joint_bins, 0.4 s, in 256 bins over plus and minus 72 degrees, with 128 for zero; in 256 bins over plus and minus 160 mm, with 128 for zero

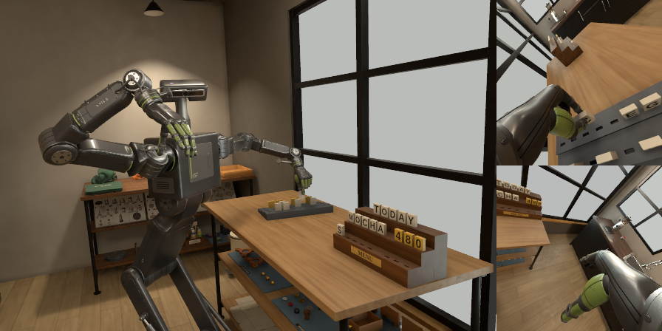R joints 44 109 2 118 111 -89 27, 302 -386 467, 0 0 -100, 100 0 0, 96, tips 15 -12 123, 21 106 124, 4 106 125, -13 107 122, -28 104 102. L joints 89 101 -110 68 142 -68 -94, 288 620 123, 5 -4 -100, -73 68 -6, 1, tips 15 -34 124, 16 -56 125, 6 -44 67, -10 -40 59, -21 -40 53. Torso joints 452. Base. Camera 956 -1159 566, -48 86 -15, 88 48 -6

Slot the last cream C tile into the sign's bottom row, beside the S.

128 128 128 128 128 128 128 255 128 128 128 128 128 128 128 128 128 128 128 128 128 128 128 123 135 141 162 108 157 176 0 128 128 128 128 128 128 128 127 126 128 128 127 128 128 127 128 128 128 128
